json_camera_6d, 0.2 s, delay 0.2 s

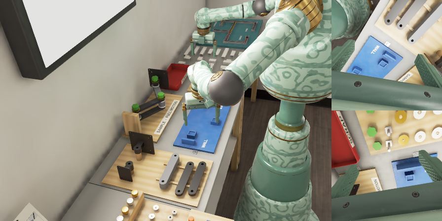R 207 -311 1756, 7 80 59, 94 15 -32, 110. L 138 38 1242, 9 80 59, -100 10 1, 110. Base. Camera 1018, -8 -80 -59
{"right": {"position": [0.207, -0.311, 1.756], "rotation": [0.346, -0.577, 0.739, 0.935, 0.153, -0.319], "gripper": 0.110}, "left": {"position": [0.138, 0.038, 1.242], "rotation": [0.049, 0.590, -0.806, -0.995, 0.099, 0.012], "gripper": 0.110}, "base": [0.000, 0.000, 0.000]}

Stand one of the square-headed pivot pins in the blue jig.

{"right": {"position": [0.207, -0.311, 1.756], "rotation": [0.346, -0.578, 0.739, 0.935, 0.153, -0.319], "gripper": 0.110}, "left": {"position": [0.115, 0.105, 1.192], "rotation": [-0.240, 0.595, -0.767, -0.967, -0.072, 0.246], "gripper": 0.110}, "base": [0.000, 0.000, 0.000]}
